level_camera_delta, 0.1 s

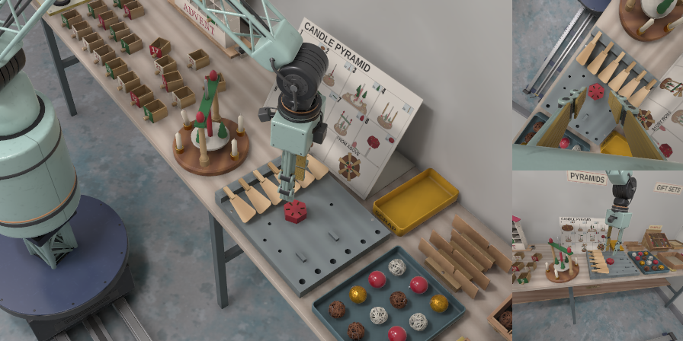R 78 1165 980, -2 100 1, 40 0 92, 58. Base. Camera 1281, -1 75 66, 100 1 0

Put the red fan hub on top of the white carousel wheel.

R509544492499502498500 B500500500
